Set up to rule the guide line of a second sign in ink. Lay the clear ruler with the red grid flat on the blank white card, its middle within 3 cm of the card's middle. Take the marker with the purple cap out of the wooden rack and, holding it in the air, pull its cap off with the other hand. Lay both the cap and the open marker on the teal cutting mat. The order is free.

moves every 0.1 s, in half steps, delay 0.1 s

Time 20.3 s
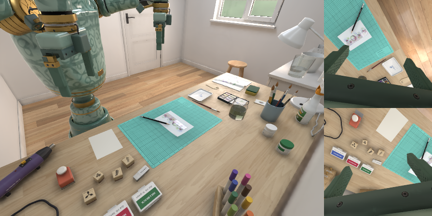C535 R448545343501600500509500600110e383476315 L500543432500600500510500599110e481496502

hold
R500506500e503478514 L500506500e498488501
R500520500e507456533 L500522500e496478501
R498534501e513458544 L500536500e498484501
R499538503e512476540 L501538502e501496502
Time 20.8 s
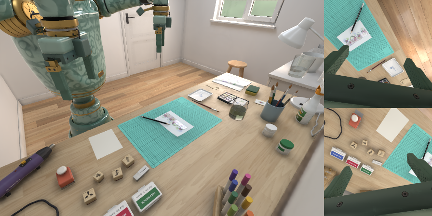C535 R448548343501600500509500600110e384471319 L500546432500600501510499599110e481493502

R500532500e508490535 L500530500e500500500
R497516499e504488530 L497514499e496490499
Re500488519 L496500499e496488499
R496496501 Le497492499
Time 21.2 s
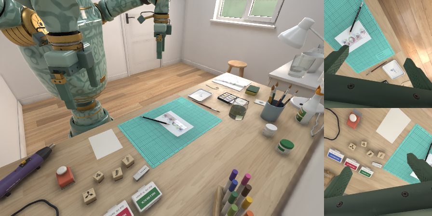C535 R449554343501600500509500600110e386467326 L500552432500600501510499599110e480492502

hold
hold
L504506528
L506510559
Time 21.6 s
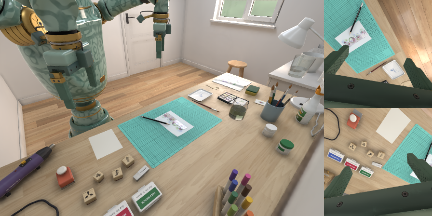C535 R448554343501600500509500600110e386466327 L500552433499600501510499599110e480491502

L507516587
L509518599
L510518602
L510518602
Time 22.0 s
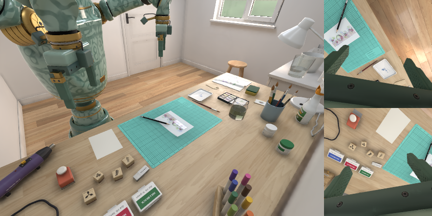C535 R448554343501600500509500600110e386466327 L502555451500600500510500599110e480493517

L509520605
L510520607
L509520605
L508520603
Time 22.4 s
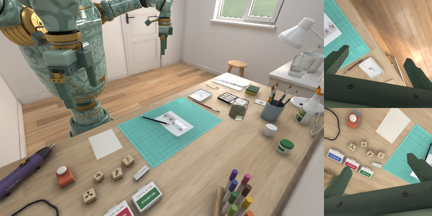C535 R448554343501600500509500600110e386466327 L504559474500600500510500599110e475497537

L508518603
L509518605
L508520603
L508518597
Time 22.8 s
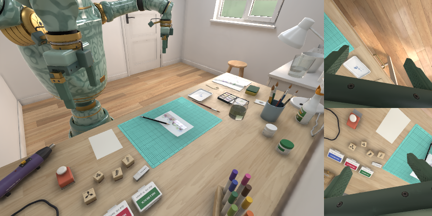C535 R448554343501600500509500600110e386466327 L506564496499600500510500599110e467503554

L507514576
L505510551
L503504527
hold
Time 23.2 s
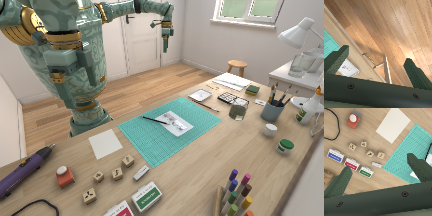C535 R448554343501600500509500600110e386466327 L508567510499600500510500599110e459507563

hold
hold
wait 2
R502500499502502499500
R504502494503506497500
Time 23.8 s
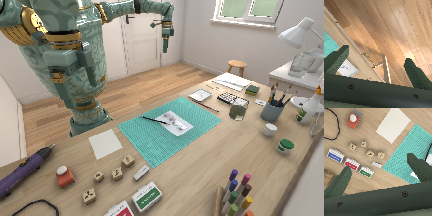C535 R448554343501600500509500600110e386466327 L508566511499600500510500599110e459507563

R509504488505510496500e493522486
R516508484508514493500e490534476
R522514479512520492500e489544470
R527518474514526491500e489556463
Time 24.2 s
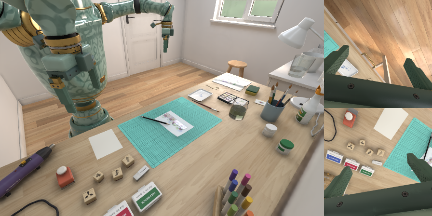C535 R451555340505600505518494598110e384470324 L508566511499600500510500599110e459507563

R528526471518528492500e491568461 L498500501
R532536472521532493500e494578458
R538546474523534494500e503590459
R541558479524534496500e508598461
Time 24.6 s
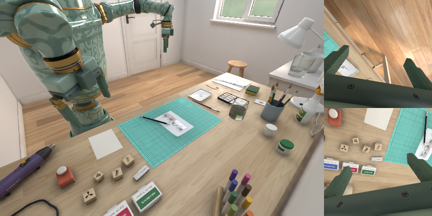C535 R458561334513598517538479590110e382485316 L508566511499600500510500599110e458507564

R544570487525534500500e520610466
R551580499525532504500e535610473
R556590514526530508500e550610480
R562596531524528513500e565616492
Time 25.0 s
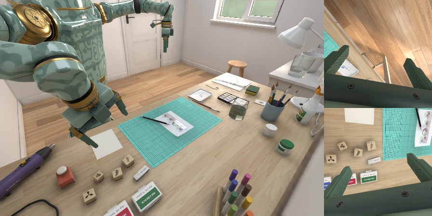C535 R468577332518593532559463572110e387507308 L508566511499600500510500599110e458507564

R566598549520522516500e580608504
R568600567517518517500e593600516
R571590583511512519500e599586529
R569584595507508521500e610574542
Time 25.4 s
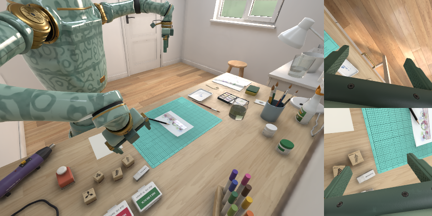C535 R483598343512589544574462556110e404531309 L508566510499600500510500599110e459507564

R570574603500504519500e616560553
R568562603493500517500e615544564
R565552602486498515500e614528572
R561538595481496511500e607512577
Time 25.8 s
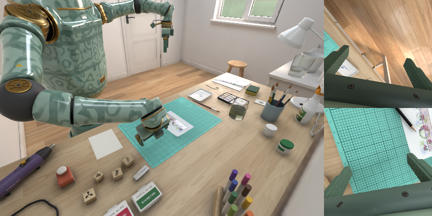C535 R498614365499590544580474554110e428544320 L508566511499600500510500599110e459507564

R558524588477494508500e598500580
R557514578473494503500e590490583
R555504566472496499500e576484579
R551496556473496497500e565478577
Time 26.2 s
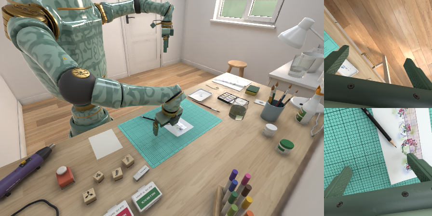C535 R510619383492596528579489561110e450545338 L508566511499600500510500599110e459507563

R548488547475496494500e554476570
R545484537476498491500e543474563
R538482531478498491500e534476556
R532482525482498491500e527480546
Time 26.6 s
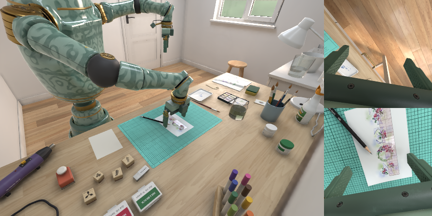C535 R521617392496599510577497564110e462540353 L508566511499600500510500599110e459507563

R525484517487498492500e520484533
R518488510490500495500
R508492506
hold
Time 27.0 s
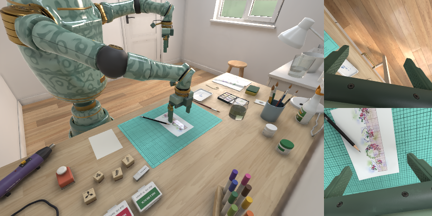C535 R526614396500600500577500564110e466536361 L508567511499600500510500599110e459507563

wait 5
R498498501
hold
hold
R507520491499500498460
R515542482499502498460
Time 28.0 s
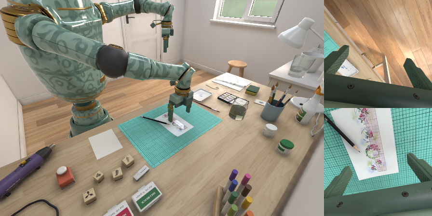C535 R525614396500600500577500564110e467536362 L508567511499600500510500599110e459507564

R514544485500504500460
R509534490500502500460
R505528496499500498460
R500524500499500498470
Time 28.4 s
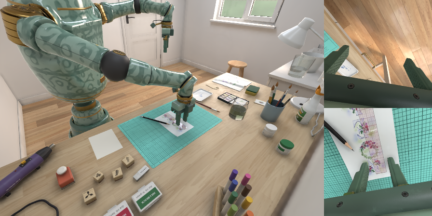C535 R528623393500600500578500563030e466542367 L508567511499600500510500599110e459507564

R499512498
hold
R498500501
hold
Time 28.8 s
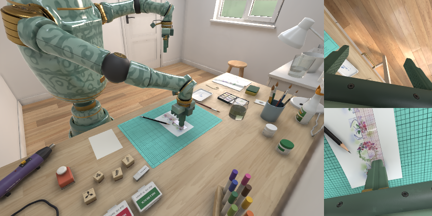C535 R529626393501600500578500563000e466544368 L508566511499600500510500599110e459507563

hold
R486500515
R471500533
R465500540
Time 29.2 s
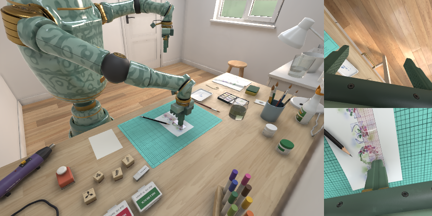C535 R527626395501600500578500563000e466544368 L508567511499600500510500599110e459507563

R466500542
R467500539
R473498533
R482490521
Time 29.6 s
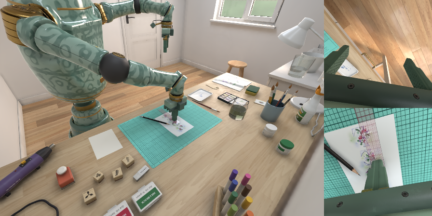C535 R520626404501600499578500563000e466543365 L508567511499600500510500599110e459507564

R488482515500500500535e504482494
R479484524e505482496
R464494542e503492503
R451500560e502498512
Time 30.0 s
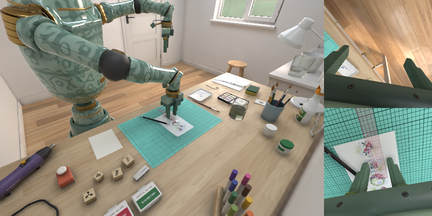C535 R515623409501600499578500563035e466540364 L508567511499600500510500599110e459507563

R445502566e504498518
R454504556
R470506536
R483512519
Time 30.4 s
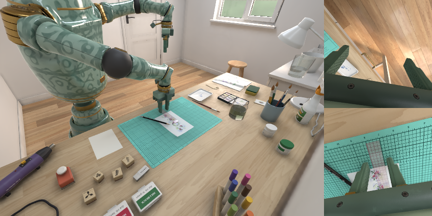C535 R506624421500600499578500563035e467540368 L508567511499600500510500599110e459507564

R494516506
R498510501
R500502500502500499500
hold
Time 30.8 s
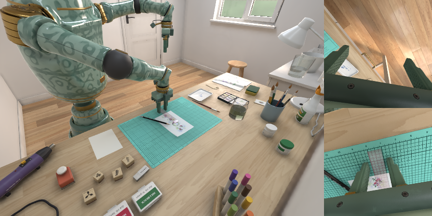C535 R504626423500600499578500563035e467542369 L508566511499600500510500599110e459507563

hold
R500502500500500500497
hold
R500502500498500501497
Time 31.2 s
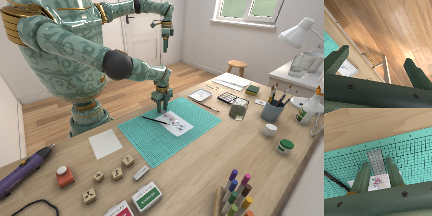C535 R504626423501600500578499563032e467542369 L508566511499600500510500599110e459507564

hold
R497502499500500500497
hold
R499502498500500500497
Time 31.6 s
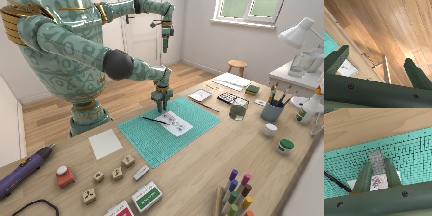C535 R504626423501600500578499563026e467542369 L508567511499600500510500599110e459507564

hold
R497498499
R494476494
R485454486
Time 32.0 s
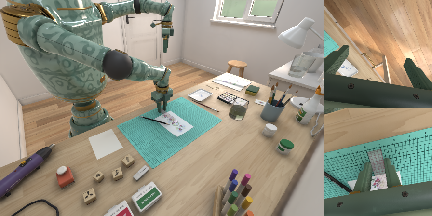C535 R504626423501600500578500563025e467542369 L508567511499600500510500599110e459507564

R462456471
R440474455
R423490442500502500500
R414500435
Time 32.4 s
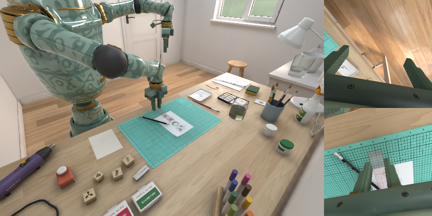C535 R495618416501600500578499563025e466536359 L508566511499600500510500599110e459507564

R409504432499502503500
R409506432499504503500
R407506433
R407506433501502502500
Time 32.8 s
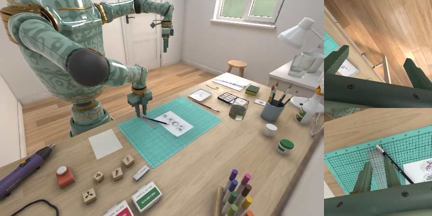C535 R475619402501600500579499561025e457534342 L508567511499600500510500599110e459507564

R407506433501502502500
R409506434
R409504434498502501500
R409506434498504501500
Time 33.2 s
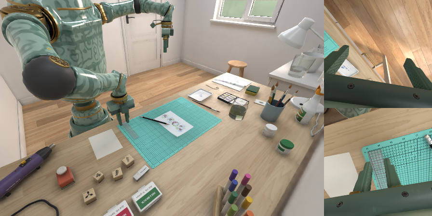C535 R456620387501600500580499560025e443534326 L508567511499600500510500599110e459507564

R418508440e405504446
R427510447e408504456
R443514458
R458516470
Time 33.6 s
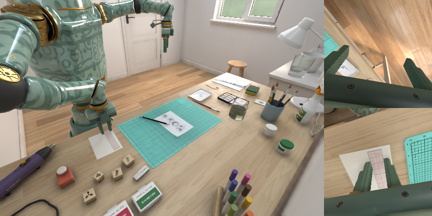C535 R439622375501600500581500559025e423535315 L508566511499600500510500599110e459507564

R478510484
R492504494
hold
hold
hold
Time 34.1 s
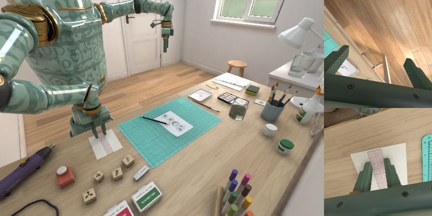C535 R435624372500600499581500559025e417535312 L508566511499600500510500599110e459507564

hold
hold
R502500499
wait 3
R498506505502500499490
R495514510502500499490
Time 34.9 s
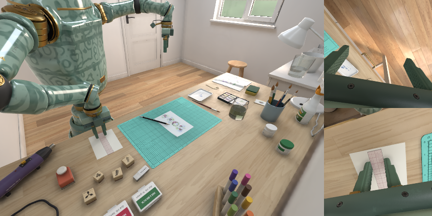C535 R435624372500600499581500559025e417535313 L508566511499600500510500599110e459507564

R496512508500500500490e501514504
R499504503500500500510e494512502
hold
hold
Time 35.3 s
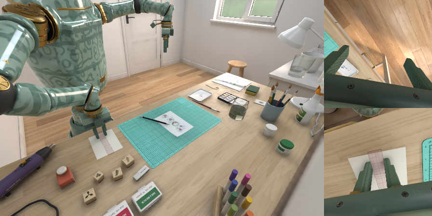C535 R435627373501600500581500559024e417537313 L508567511499600500510500599110e459507564

hold
R502496499500500500504
R516480490497498497500
R535464479494496494500
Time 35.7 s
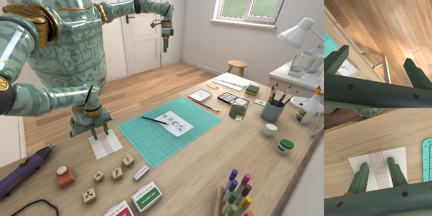C535 R435626373501600500581499559038e417537313 L508566511499600500510500599110e459507564

R563462461489492487500
R585468447484490478500
R598470440481488475500
R600470440479488476500
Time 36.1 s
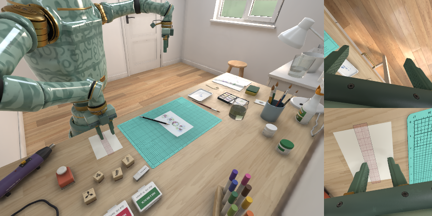C535 R447619366511599493578496563038e415532311 L508566511499600500510500599110e459507564

R600470440479488476500
R600470442479488476500e511486500
R599472442481488475500e511488502
R600472442480486473500e510494503
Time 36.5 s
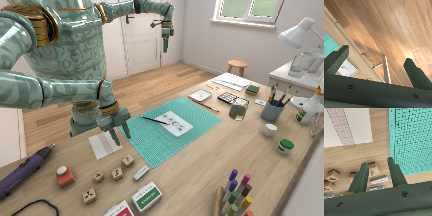C535 R469613353529594480571494570038e416529311 L508566511499600500510500599110e459507564

R600476440480486473500e510498503
R600478442480486473500e515502505
R602478441478488474500e522502507
R600480442478488474500e524504509
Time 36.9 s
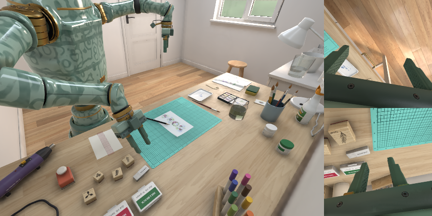C535 R490608340548583471562492578038e419528312 L508566511499600500510500599110e459507563

R601484444480486473500e525508510
R601486444480486473500e528512514
R601486444480486473500e531514517
R599488444481486475500e534518520
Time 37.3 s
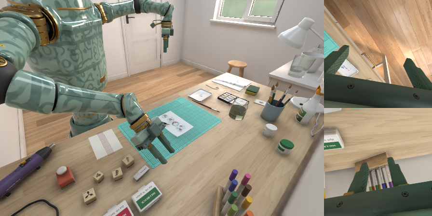C535 R512604327565567464553494585038e425530314 L508566511499600500510500599110e458507564

R596490447481486475500e538524523
R590490449481488475500e539528527
R575490459485490480500e535526526
R553494471488492485500e525520523
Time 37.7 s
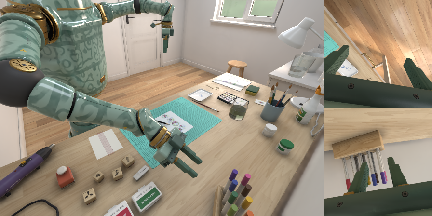C535 R533601315579548462544498590038e433534319 L508567511499600500510500599110e459507564

R525498487
R508500497499498496500
hold
R498500501
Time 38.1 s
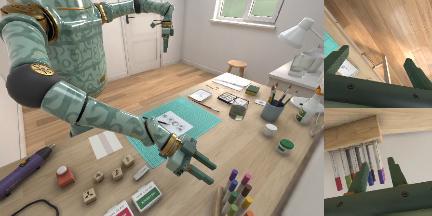C535 R541600311583541463541500591038e436537323 L508566511499600500510500599110e459507563

R499502498500500500484
R515510488500498500500
R531516481500494500500
R536518481
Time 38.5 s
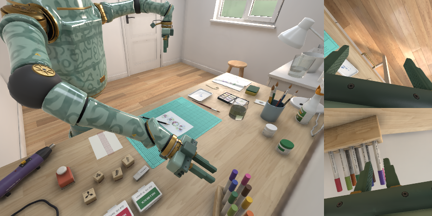C535 R542601310584540463540500592022e437538324 L508566511499600500510500599110e459507563

R533518484
R530516488
R528514488
R518508492
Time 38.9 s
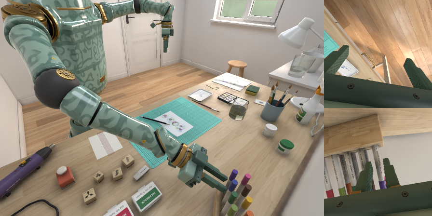C535 R550605306584540465538500592022e443543330 L508566511499600500510500599110e459507563

hold
hold
R498498501500500500478
hold
